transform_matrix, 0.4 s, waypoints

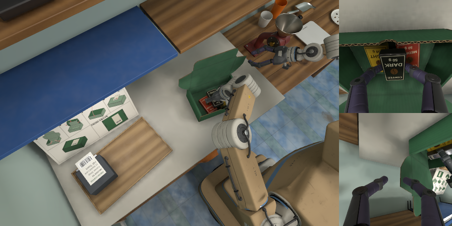R 539 -180 1026, 70 41 -59, -50 86 0, 34, tips 0 -25 146, 0 25 146. L 512 33 899, 30 -6 -95, 22 97 0, 46, tips 0 28 146, 0 -35 146. Base. Camera 249 485 1874, 31 -22 -93, -57 -82 0
right matrix: -0.507 -0.502 0.701 0.539 -0.292 0.865 0.408 -0.180 -0.811 0.002 -0.585 1.026; gripper: 0.034; thumb: 0.000 -0.025 0.146; index: 0.000 0.025 0.146
left matrix: -0.929 0.224 0.295 0.512 0.215 0.975 -0.064 0.033 -0.302 0.003 -0.953 0.899; gripper: 0.046; thumb: 0.000 0.028 0.146; index: 0.000 -0.035 0.146
base: 0.000 0.000 0.000

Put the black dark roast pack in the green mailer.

right matrix: -0.507 -0.502 0.701 0.538 -0.293 0.865 0.408 -0.180 -0.811 0.001 -0.585 1.026; thumb: 0.000 -0.026 0.146
left matrix: -0.928 0.225 0.296 0.512 0.215 0.974 -0.066 0.033 -0.303 0.002 -0.953 0.902; gripper: 0.032; thumb: 0.000 0.024 0.145; index: 0.000 -0.029 0.145
